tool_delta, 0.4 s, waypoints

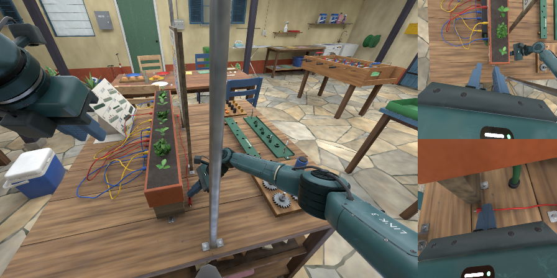R -70 544 399, -68 70 -21, -30 0 95, 0. L -221 168 253, 0 87 50, 100 0 0, 25. Base. Head 0 35. Camera 580, 0 58 82, 100 0 0

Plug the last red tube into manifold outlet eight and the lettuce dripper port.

R504514520500500500500 L500500500 B500500500
